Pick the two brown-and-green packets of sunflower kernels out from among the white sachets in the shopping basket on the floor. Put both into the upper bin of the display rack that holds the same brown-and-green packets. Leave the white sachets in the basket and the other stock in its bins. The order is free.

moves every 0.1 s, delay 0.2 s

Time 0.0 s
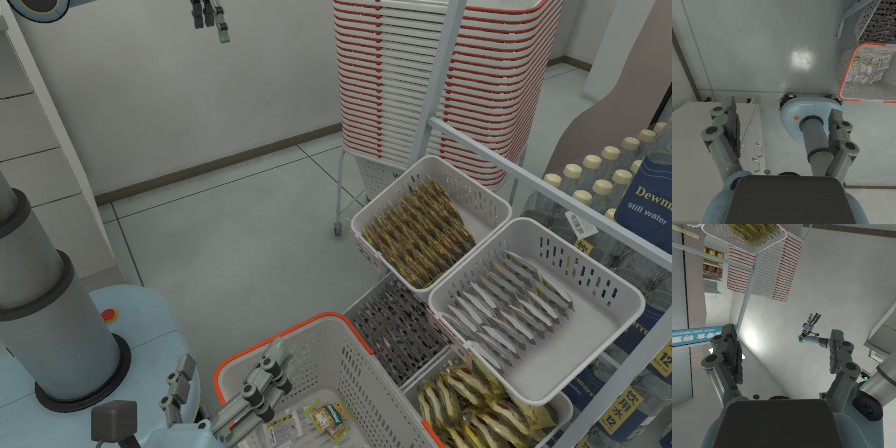C541 R477606314521508597409538517104e420540282 L437580499500600500554500416104e372549459

hold
R502503504497498498500
R506508511491495496494
R510514521484490492500
R511519528479486488490
R511522530476483484500
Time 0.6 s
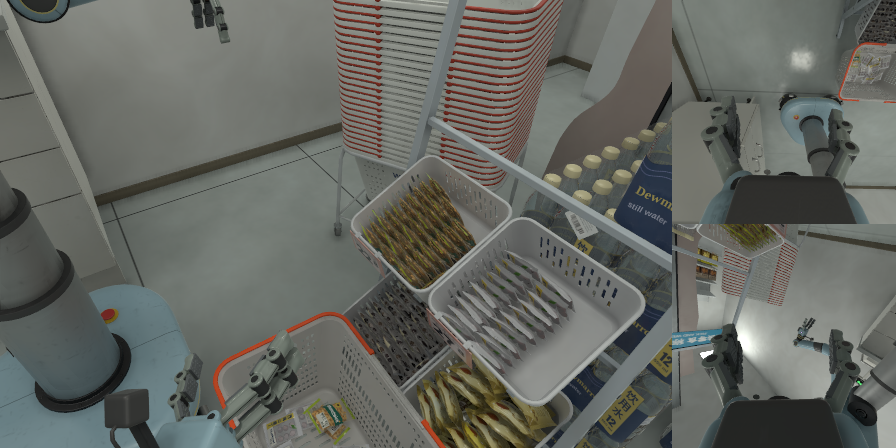C541 R479609319515518597410544506098e421540281 L437580499500600500554500416104e373549459

R509523530475482482495
R508522529476482481500
R506521529478482480495
R506520529479482479500
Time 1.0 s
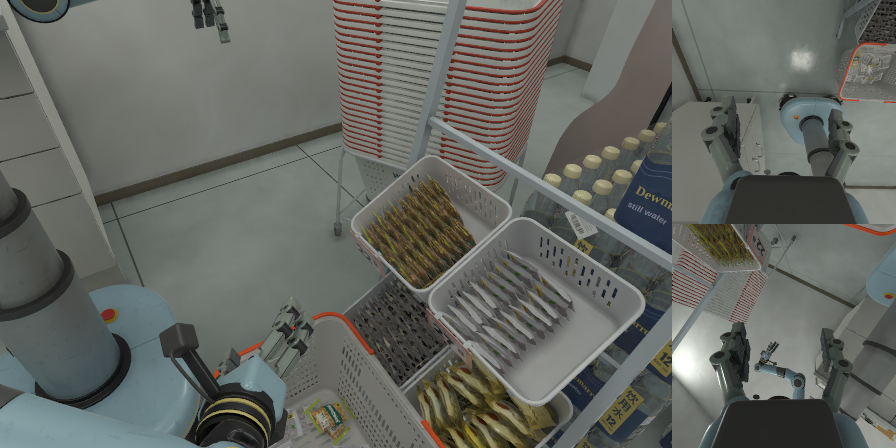C541 R482618329501543590423558473088e423539282 L437580499500600500554500416104e373549459

R506519530480482478495
R507518530480482477500
R507517530481482476494
R508516531481482476500
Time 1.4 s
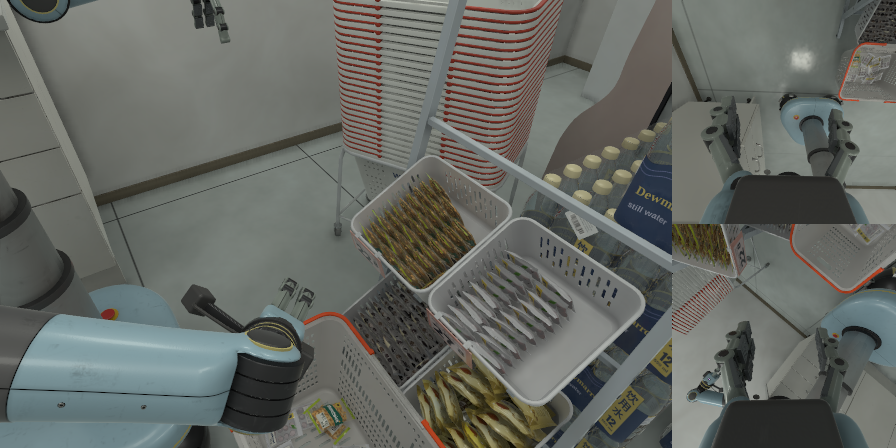C541 R485626341496568574452563439078e422542285 L437580499500600500554500416104e373549459

R508516531481482477494
R509515531480482477500
R509514531480482477494
R508512530479483478500
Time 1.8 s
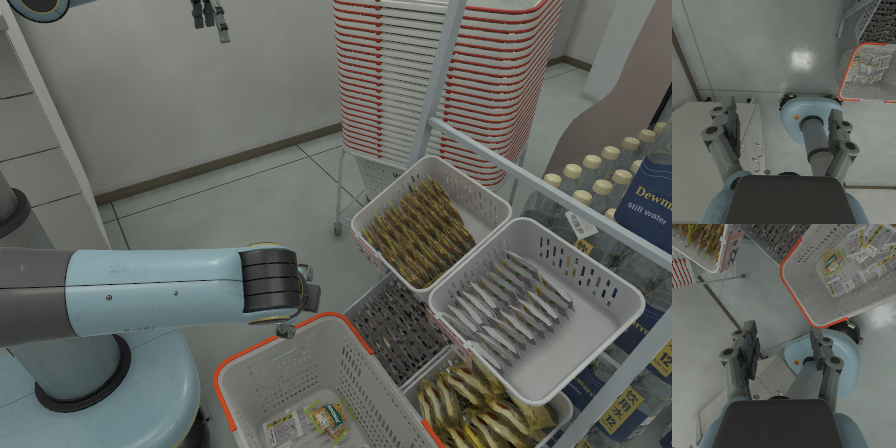C541 R488632354505584553491554416066e419549295 L437580499500600500554500416104e373549459

R507510530478483479494
R504507529477482481500
R501505527476481483500
R499503522479484486500
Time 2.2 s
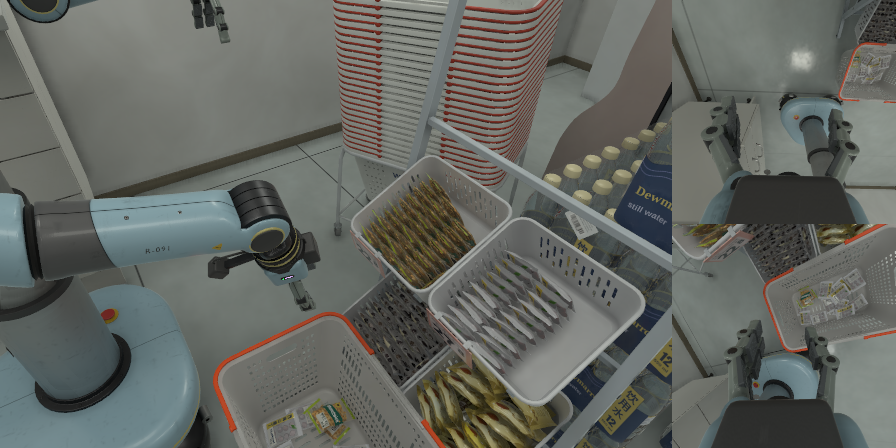C541 R491637368523593528529521407055e412558317 L437580499500600500554500416104e373549459

R498502517484487490500
R498501509491492495497
R499500504496496498500
R499500500
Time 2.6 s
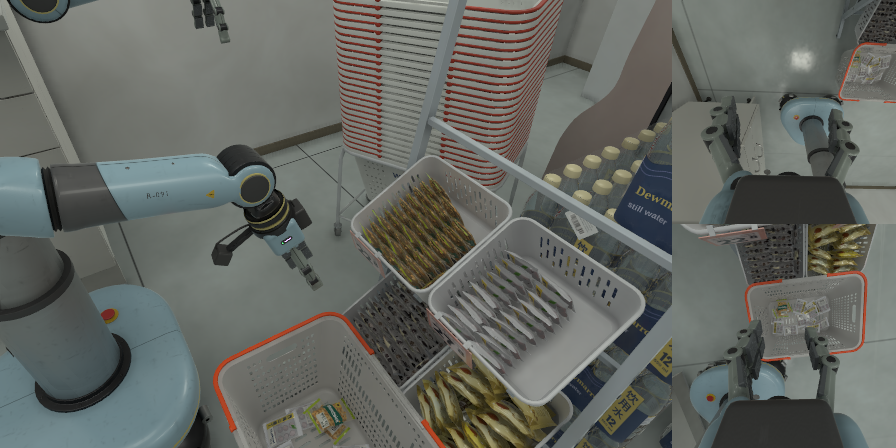C541 R491638375533594512547495412053e408560329 L437580499500600500554500416104e373549459

hold
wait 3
R500501499 L499500500
R500504499e500503501 L499503500e500504500
R500507500e500507501 L500507500e500508500
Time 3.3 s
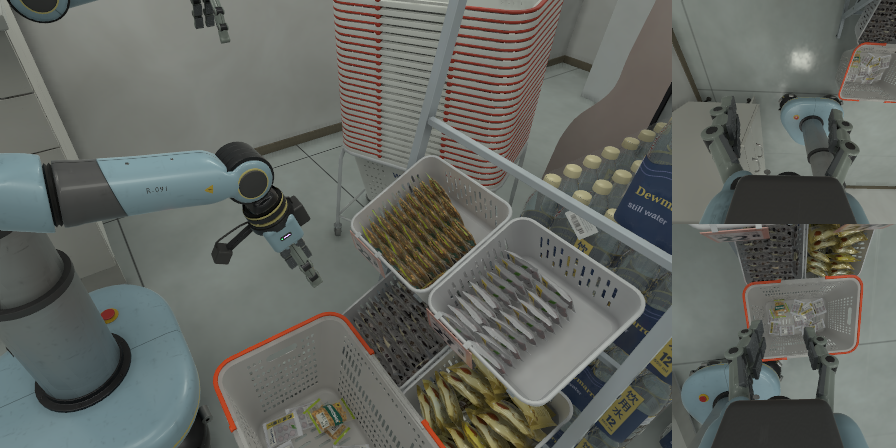C541 R491638376533594511548494413052e407560331 L437580499500600500554500416104e373549459

R499511500e499512501 L500511500e501512500
R499513500e500515500 L500513500e501515500
R499517500e500518500 L499517499e500519500
R500520500e500521500 L500520499e500522500
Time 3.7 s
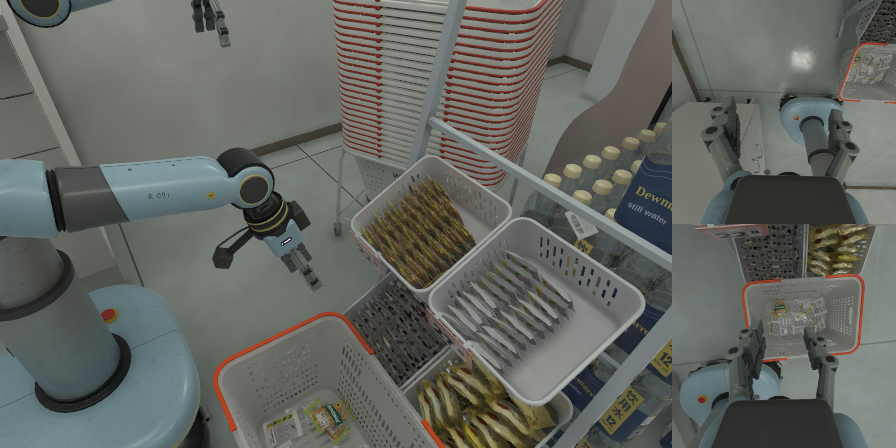C541 R491642376533594511548494413052e407564331 L437584499500600500554500416104e372553459

R500524500e501523501 L500524500e500524500
R500526499e501523501 L500526500e500525500
R499528499e501523502 L499528500e499525500
R499525499e501523501 L499525500e500524500
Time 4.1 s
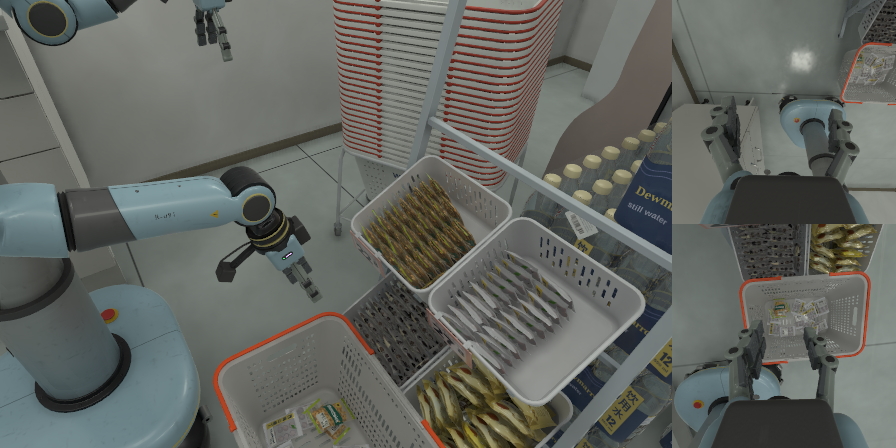C541 R491649376533594511548494413052e407570331 L437591499500600500554500416104e372559459

R499523500e500523501 L500523500e500524500
R500521500500500500500e500523501 L500521500500500500500e501524501
R500522500e500523501 L500523499e501524500
R500522500e501523501 L500524500e501524500
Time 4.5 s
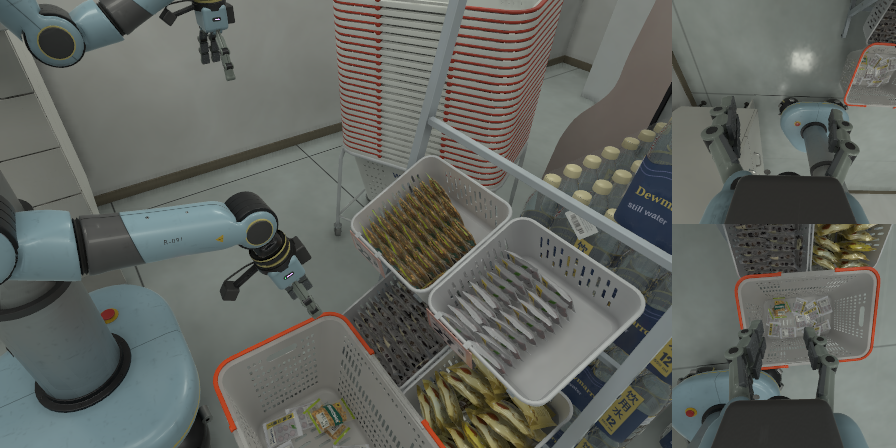C541 R491660375533594511548494413052e407579331 L437602499500600500554500416104e372569458

R500521500e500523500 L499524499e500524500
R500522499e500523500 L498526499499500501500e500525500
R499523499e500523500 L497530498499500502500e500525500
R499523500e500523500 L498531499499500502500e500525500
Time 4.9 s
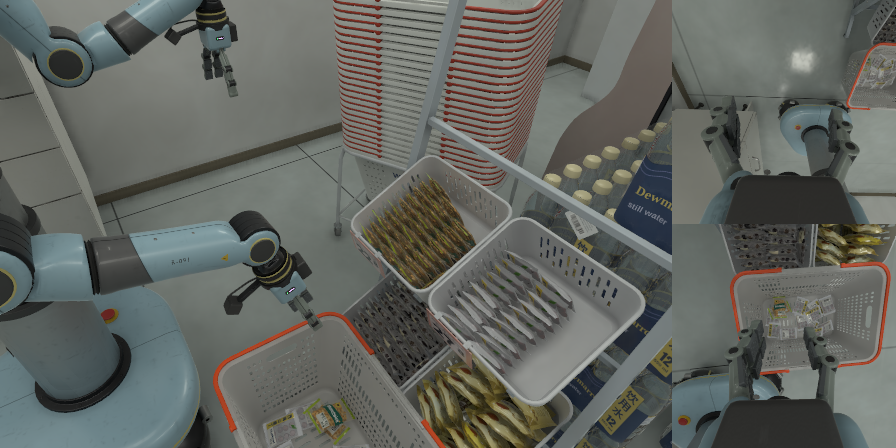C541 R491669375533594511548494413052e407589331 L437611499500600500554500416104e372579458

R500521500500500500500e500523501 L498529498499500501500e500525500
R500522500e501523501 L497530498499500501500e499525500
R500522500e501522500 L496531498499500502500e499525499
R499522500e500522500 L496531498499500502500e499525500
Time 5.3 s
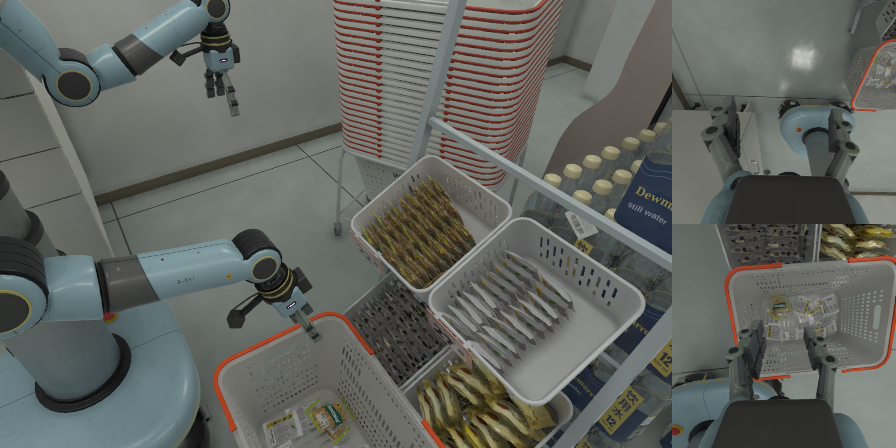C541 R490679375533594511548493413052e407600331 L436625498498600498554499416104e372592458

R500521500e500522500 L497529498499500502500e500525500
R499522499e500523500 L497529498499500502500e500525500
R500521499e500523500 L497530498499500502500e500525500
R500521499e500523500 L496530498499500502500e499526500
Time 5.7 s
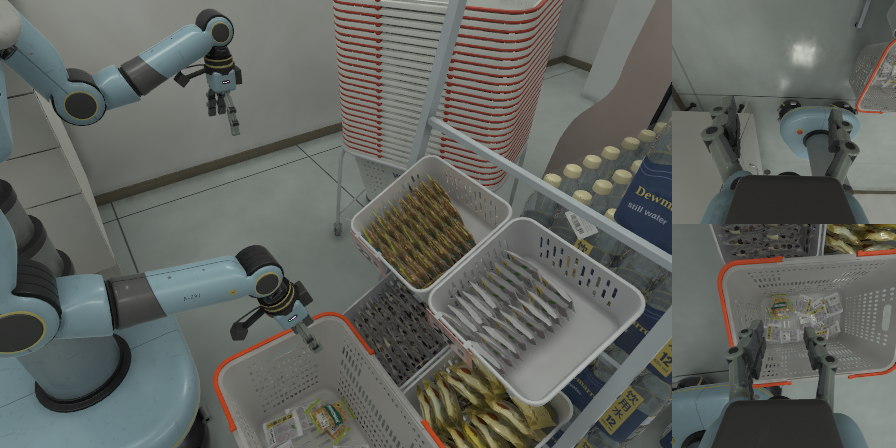C541 R490688375533594511548493413052e407609331 L434637498495600496554500416104e372602458

R500523500e501523500 L495533497498500502500e498526499
R499523500e501523501 L495532497498500502500e498526500
R499522500e500522500 L496532497499500502500e499526499
R500522500e500522500 L496532497499500502500e499526499
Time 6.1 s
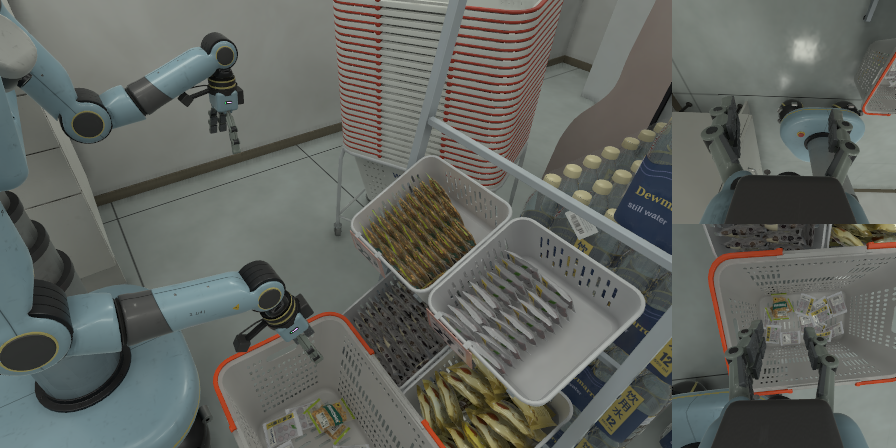C541 R490696375533594511548493413052e407616330 L433648497492600495554500416104e371609458

R500522499e501522500 L495532497498500502500e499526499
R500521499e500522500 L495531497498500503500e499525500
R500521500e501522500 L495531497e499525499
R500522500e501522501 L495533496499500503500e499526498
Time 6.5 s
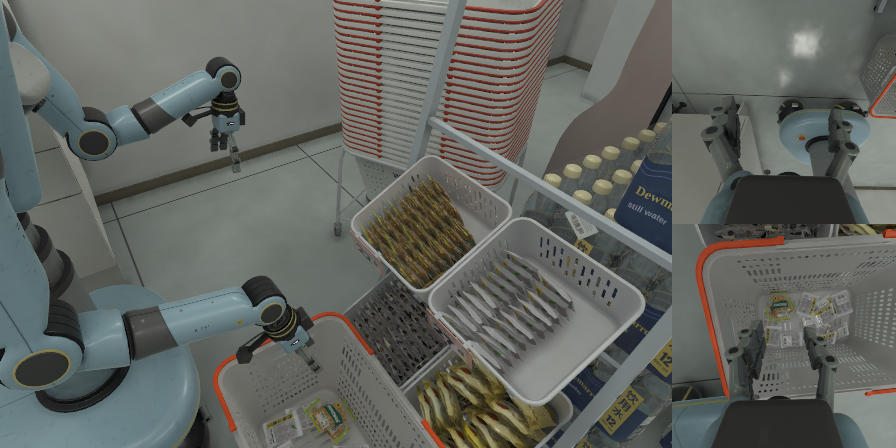C541 R490706375533594511548493413052e407627330 L431663495489599492554499416104e371622458

R500522500e501523501 L494534496498500503500e498526499
R500521500e501522500 L494533496498500503500e498526499
R500521500e501522500 L494532496498500502500e497526499
R500522500e501522501 L493532496498500502500e497526499
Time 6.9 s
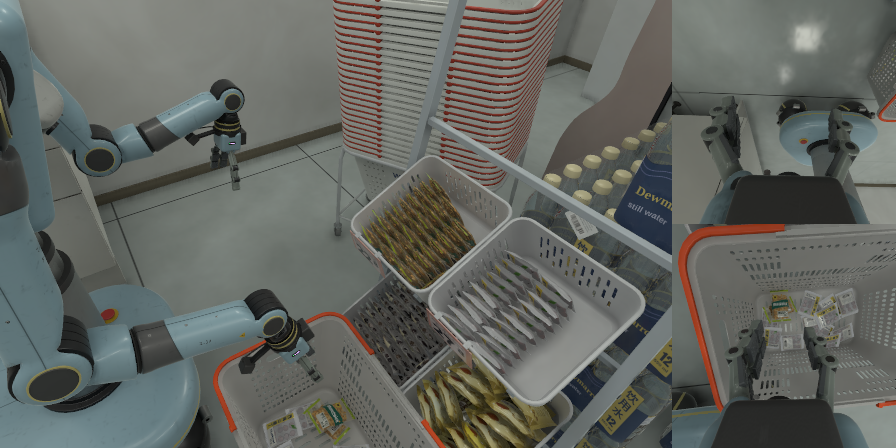C541 R490715375533594511548493413052e408636330 L429677494485598490554500416104e370633457

R500522500e501522501 L493533496498500503500e498526499
R500522500e501522500 L493533496499500503500e498526498
R500521500e500522500 L493533495499500503500e498526498
R500521500e501522500 L492533495498500503500e497526498
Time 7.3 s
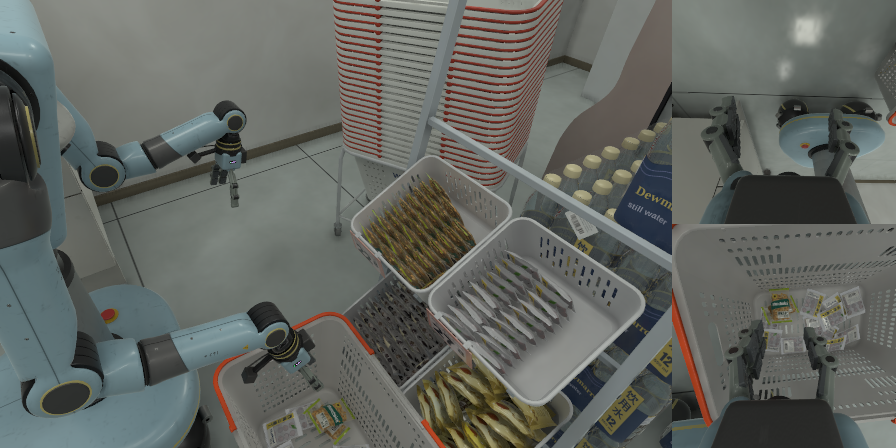C541 R490723375533594511548493413052e408642330 L426688493482598488554499416104e369640457

R500520500e501522500 L492533495498500503500e498525499
R501520500e501521500 L492531495498500503500e498525499
R501518501e500521500 L493527495498500503500e498525499
R501514501e500521499 L494523496e498524499
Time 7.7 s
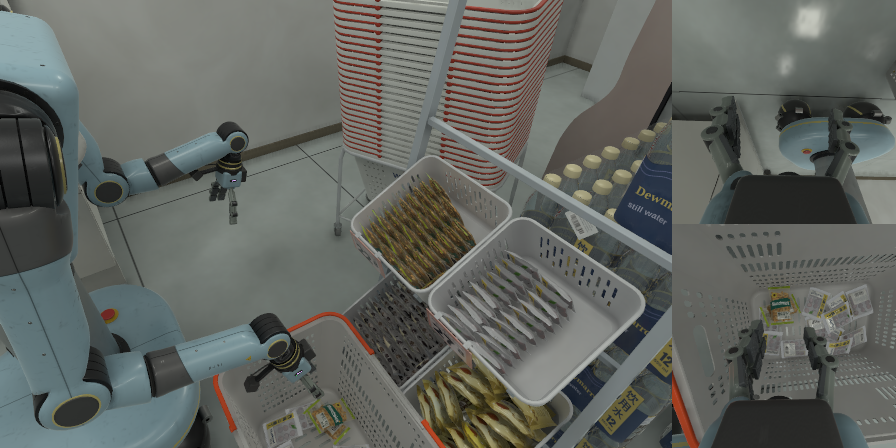C541 R490732375532594511548493413052e408653330 L423703490477596485554500416104e368653456

R500510501e499516499 L496517498499500501500e499518499
R501507500e500509500 L497512498499500501500e499511500
Re501504501 L498506499e500504500
R500502500
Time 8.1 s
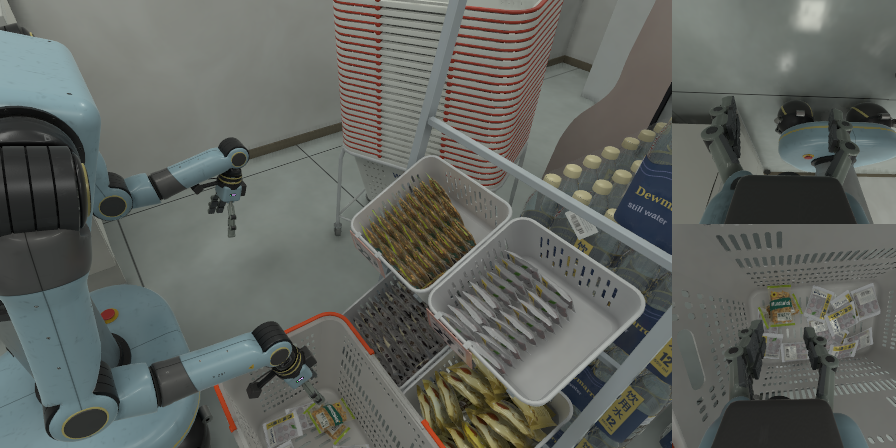C541 R491738376533594511548493413052e408660329 L421712489475595483554500416104e368661456

hold
hold
hold
R499504499 L499504499
R498511499e499508500 L498512499500500501500e500510499
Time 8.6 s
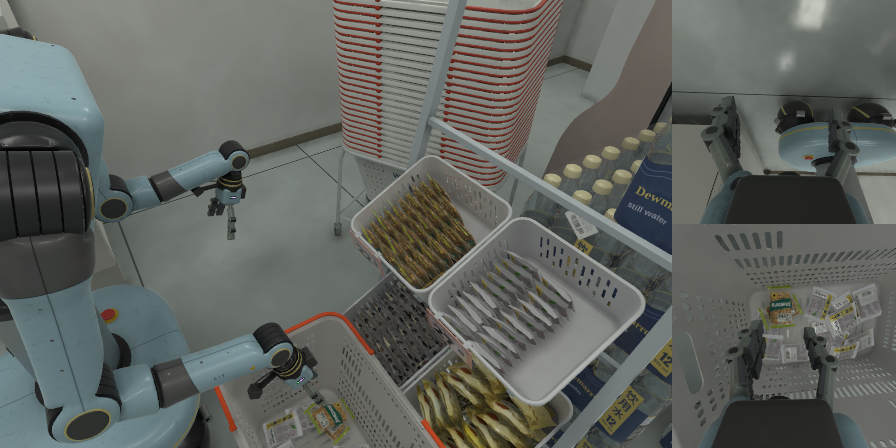C541 R491738376533594511548493413052e408660329 L421713489474595483554499416104e368661456

R497520498e499517500 L498521499e500520499
R498524499e499523499 L499525499e499526499
R501519500e501521500 L499523499500500500500e499524499
R503511502e502515500 L497517498e499517499
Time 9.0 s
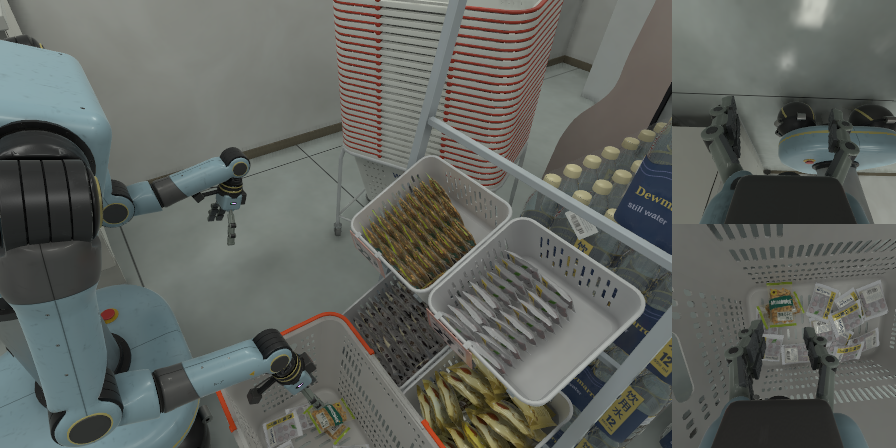C541 R490745375532594511548493413052e408665329 L420720488473595483554500416104e367667455

R503503502
L499501500500500500500
L500500500
R499501499
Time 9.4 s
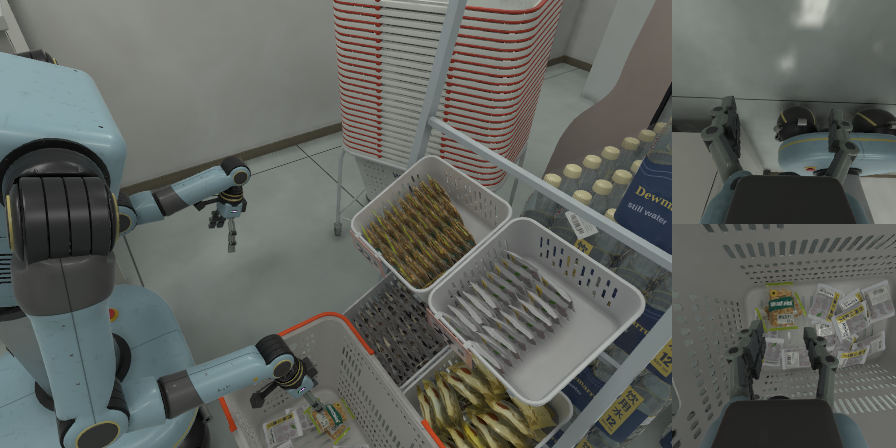C541 R491748376533594511548494413052e408669329 L419724488473595483554500416104e367672455

hold
R500501500
R502509501
R505519502
R507532502
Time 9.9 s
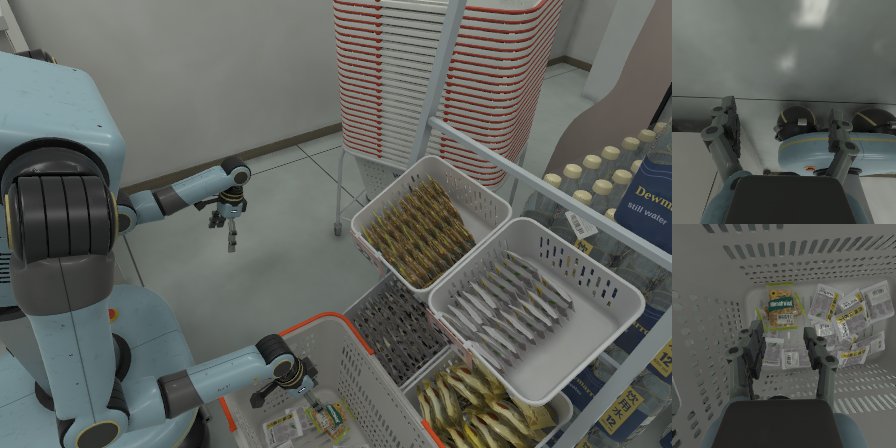C541 R491748376533594511548494413052e409669330 L419724488473595483554500416104e367671455

R510540503500499499500
R509543503
R509539503
R507532503
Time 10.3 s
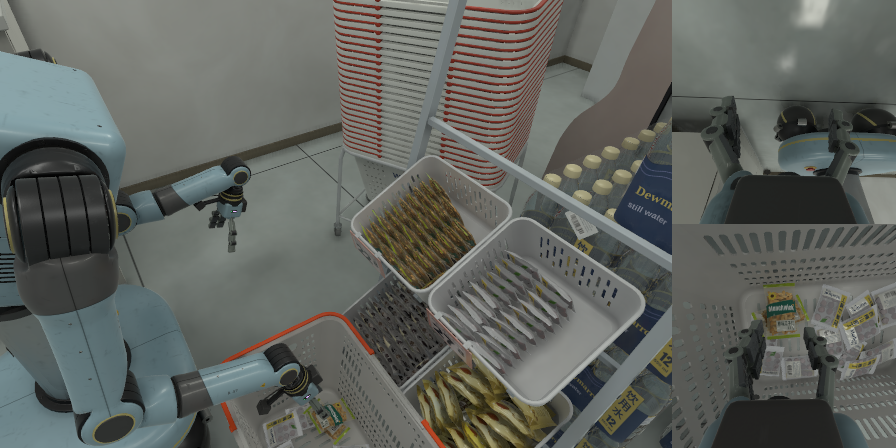C541 R494759377533594511549493413052e414670334 L419724488473595483554500416104e367671455

R506525502
R504520502
R503516501
R502510501
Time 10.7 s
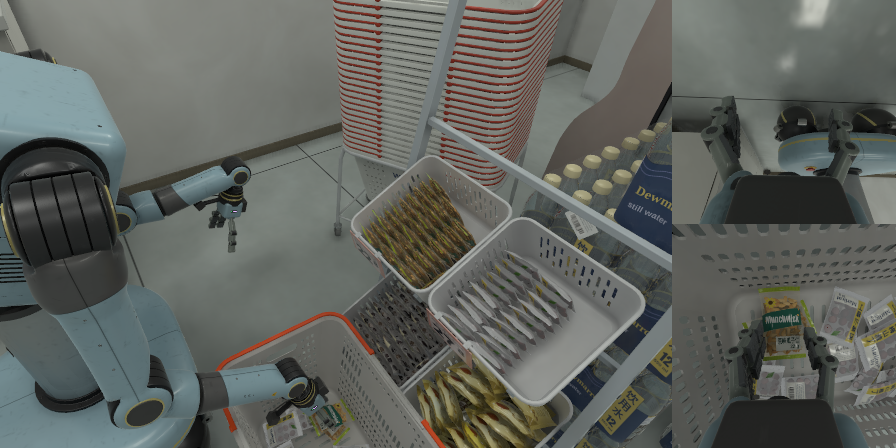C541 R497774378533594511549493413052e424672341 L419724488473595483554500416104e367671455

R501503500
hold
R499500499500499500490
R500500500500499500490
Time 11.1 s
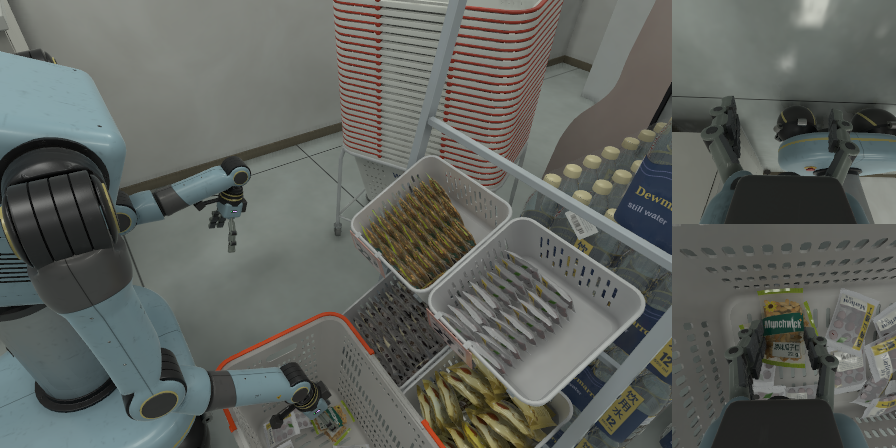C541 R498778378533594511549493413052e426672343 L419724488473595483554500416104e367671455

R500500500500500500490
R500500500500500500490
R500500500500500500490
R500500500500500500490
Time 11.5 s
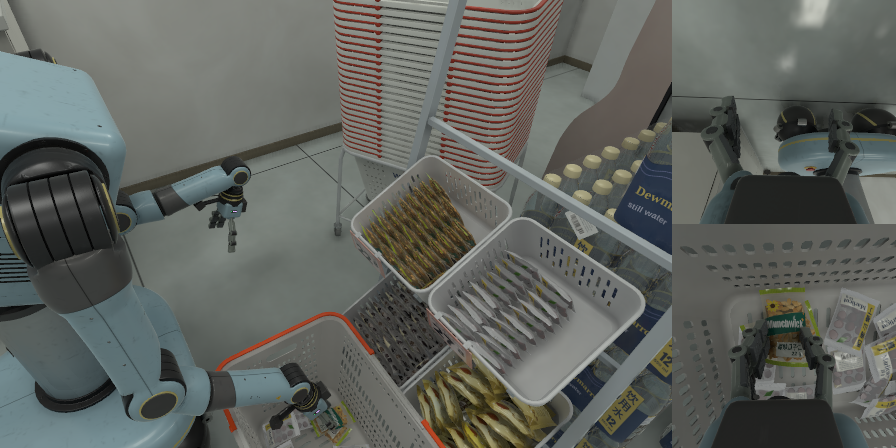C541 R498778378533594511549493413036e426672343 L419724488473595483554500416104e367671455

R500499500500500500490
R500499500500500500490
R500500500500500500490
R500500500500500500493
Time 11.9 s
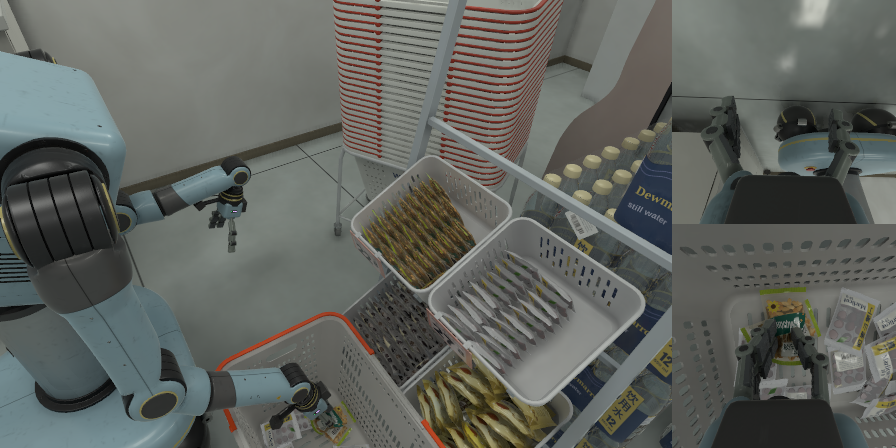C541 R498778378533594512549493413018e426672343 L419724488473595483554500416104e367671455

R500500500500500500495
hold
hold
hold
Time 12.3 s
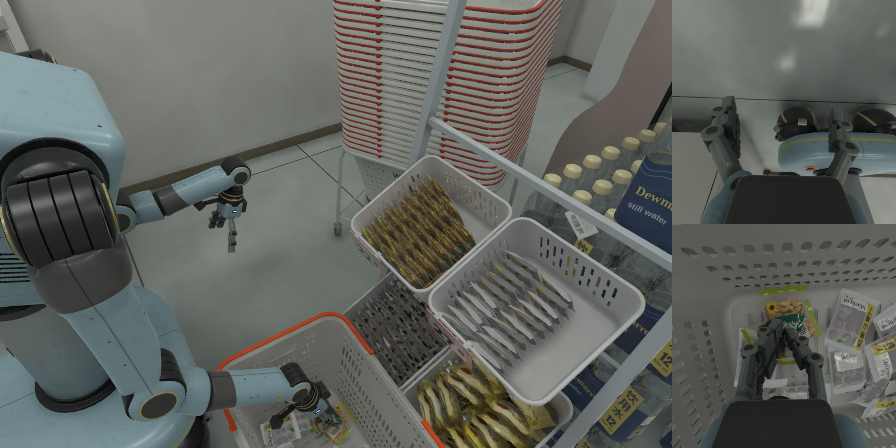C541 R498778378533594512549493413002e426672343 L419724488473595483554500416104e367671455

hold
hold
hold
hold
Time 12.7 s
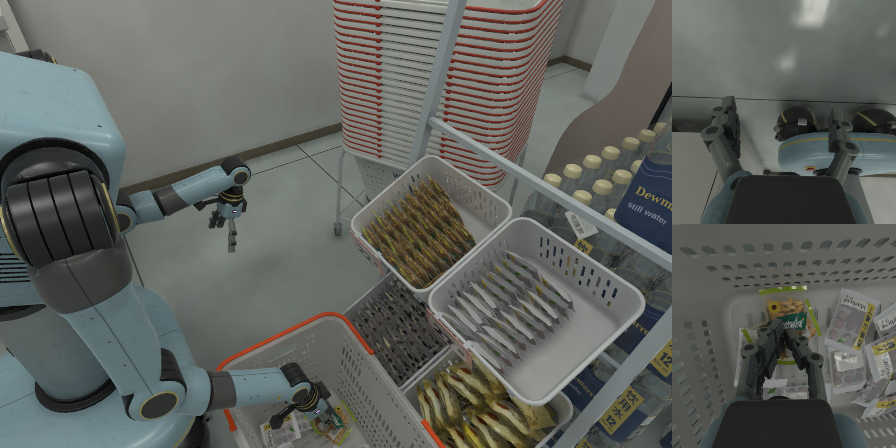C541 R498778378533594512549493413002e426672343 L419724488473595483554500416104e367671455

hold
hold
hold
hold
hold
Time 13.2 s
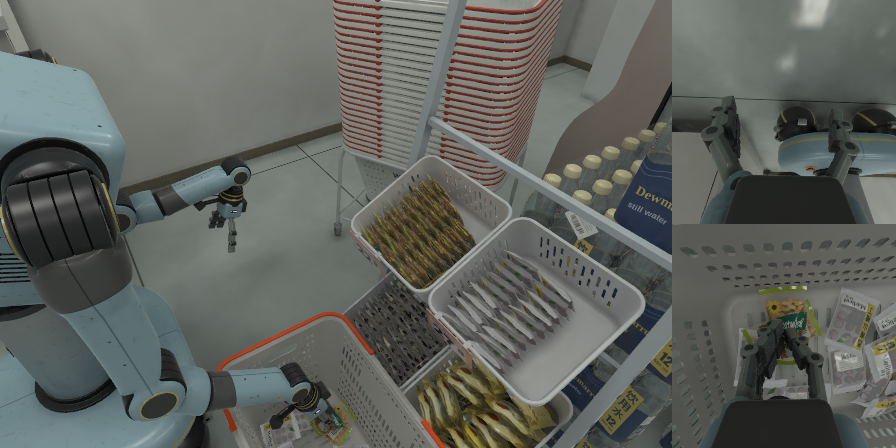C541 R498778378533594512549493413002e426672343 L419724488473595483554500416104e367671455

hold
hold
hold
hold
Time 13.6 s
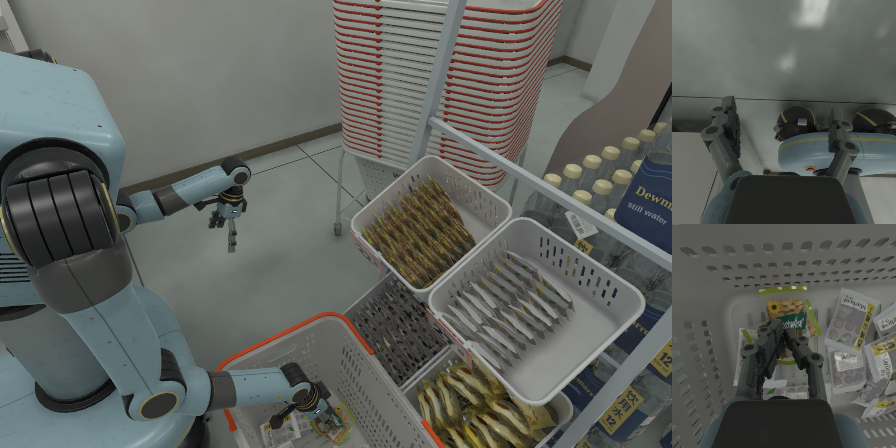C541 R498778378533594512549493413002e426672343 L419724488473595483554500416104e367671455

hold
hold
hold
hold
hold
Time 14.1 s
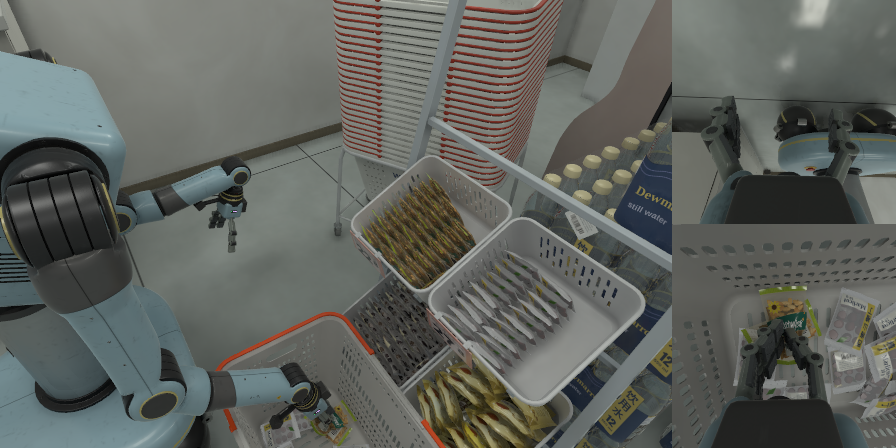C541 R498778378533594512549493413002e426672343 L419724488473595483554500416104e367671455

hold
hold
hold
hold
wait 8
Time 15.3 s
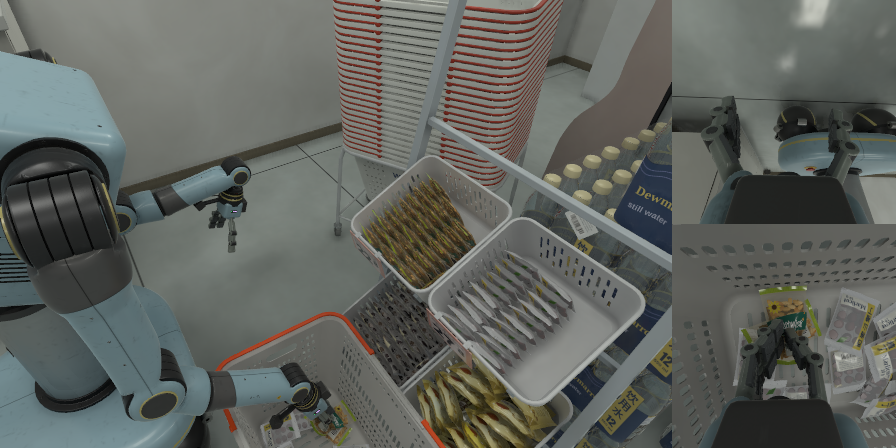C541 R498778378533594512549493413002e426672343 L419724488473595483554500416104e367671455

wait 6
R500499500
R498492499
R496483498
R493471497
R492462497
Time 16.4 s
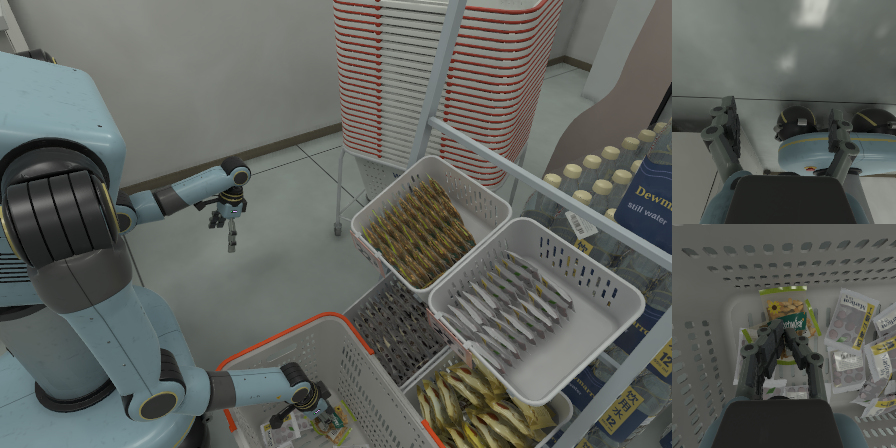C541 R497776378533594511549493413002e424672341 L419725488473595483554500416104e367671455

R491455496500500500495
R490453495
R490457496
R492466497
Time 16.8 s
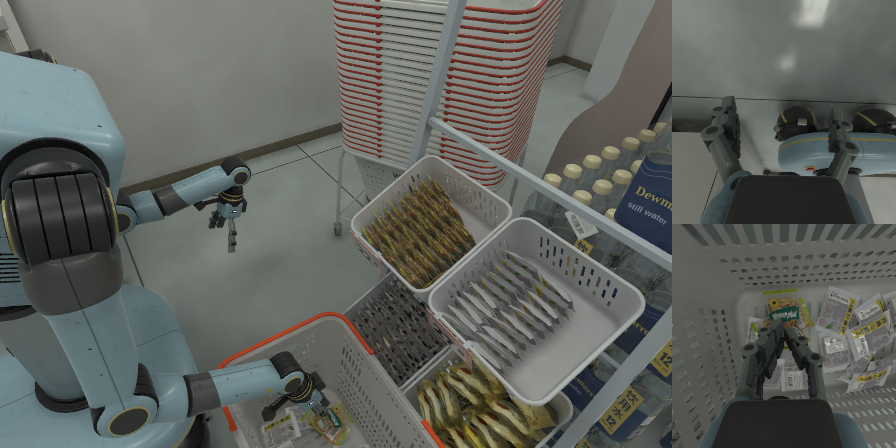C541 R494760377533594511549493413000e413670333 L419725488473595482554500416104e367671455

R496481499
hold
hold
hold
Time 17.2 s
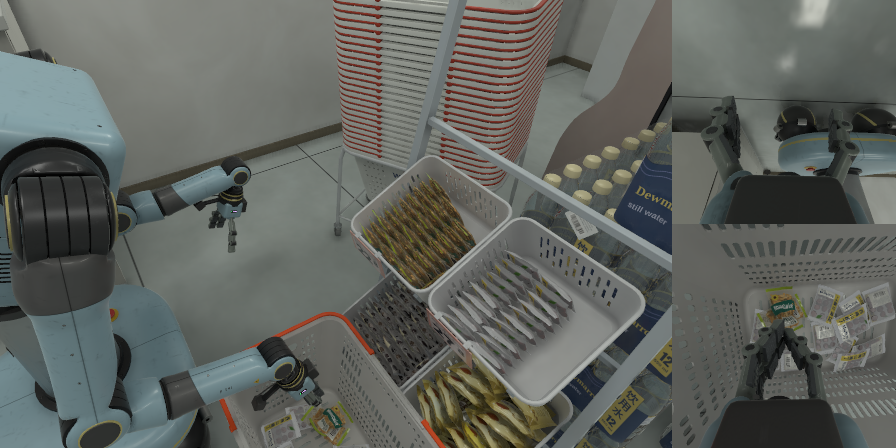C541 R491749376533594512550493413000e409669329 L419724488473595483554500416104e367671455

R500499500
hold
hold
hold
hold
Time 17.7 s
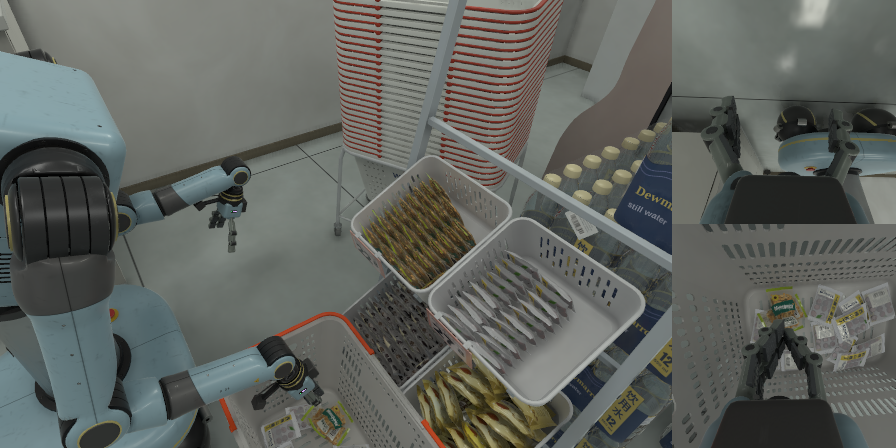C541 R492749376533594512549493413000e409669329 L419724488473595483554500416104e367671455

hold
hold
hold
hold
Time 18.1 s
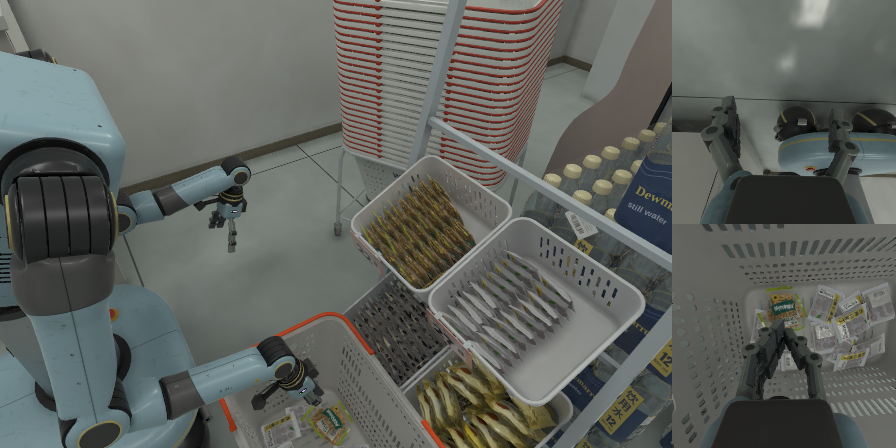C541 R491749376533594512549493413000e409669329 L419724488473595483554500416104e367671455

R503510498501498502540
R507522496502496504540
R511536494503493507540
R511542495505492510540
R510542497506491511535
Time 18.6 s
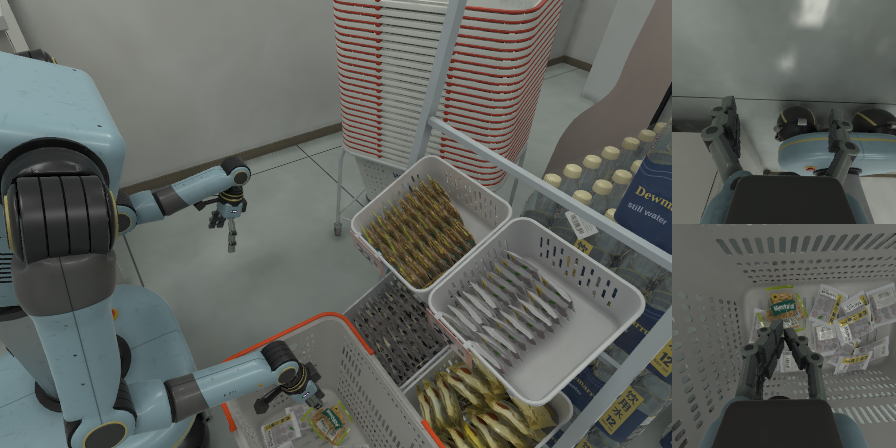C541 R493753375530594513552496415006e413669329 L419724488473595483554500416104e367671455

R507537500506491510500
R504530503504494507500
R502526504
R501521504
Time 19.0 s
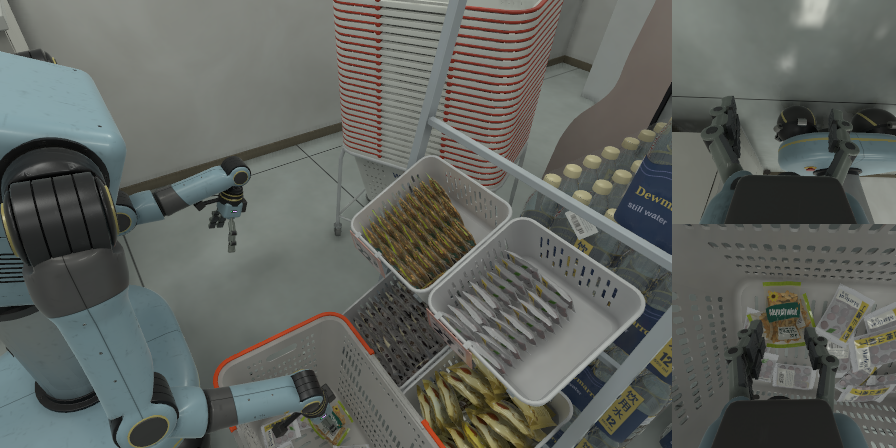C541 R497770374515596523561509421054e429670332 L419724488473595483554500416104e367671455

R501517503
R500509502
hold
R500500500
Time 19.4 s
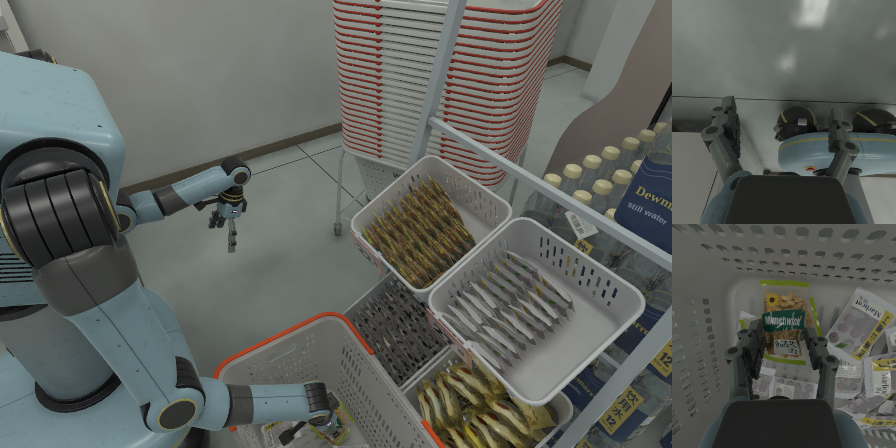C541 R497779375511596525562512423054e436670338 L419724488473595483554500416104e367671455

R500500499
R500500500500500500460
R500500499500500500460
R500500500500500500460
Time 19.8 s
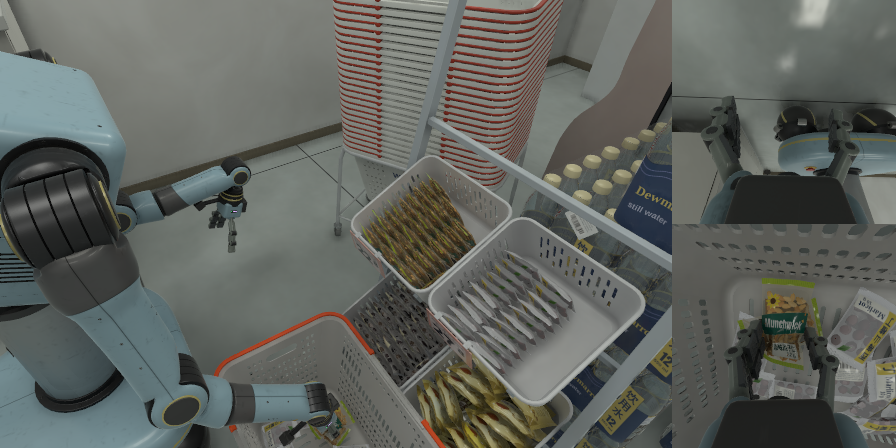C541 R497780375512596525562512423054e437670339 L419725488473595483554500416104e367671455

R500499500500500499490
R500499500500500499490
R500500500500500500491
R500500500500500500490
